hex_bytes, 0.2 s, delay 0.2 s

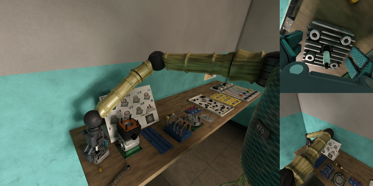R -219 628 541, -1 100 0, 55 0 83, 112. Base. Camera 642, 2 41 91, 100 -4 0

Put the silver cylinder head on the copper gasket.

80080080080080080000E800800800
